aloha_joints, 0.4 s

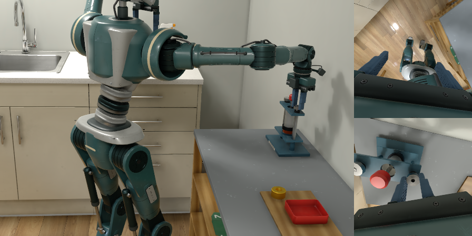R joints 100 60 -108 67 -82 83 -158, 517 -482 1029, 0 -1 -100, -29 -96 1, 28. L joints 131 41 -83 123 -45 100 -92, 260 126 1270, 0 0 -100, 0 -100 0, 110. Torso joints 472. Base. Camera -1093 -1340 1626, 68 64 -36, 69 -72 4
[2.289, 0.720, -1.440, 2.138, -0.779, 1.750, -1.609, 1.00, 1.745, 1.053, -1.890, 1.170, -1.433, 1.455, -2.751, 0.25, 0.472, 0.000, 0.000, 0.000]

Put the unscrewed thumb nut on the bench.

[2.289, 0.721, -1.440, 2.139, -0.779, 1.749, -1.608, 1.00, 1.750, 1.059, -1.885, 1.177, -1.435, 1.458, -2.786, 0.00, 0.472, 0.000, 0.000, 0.000]
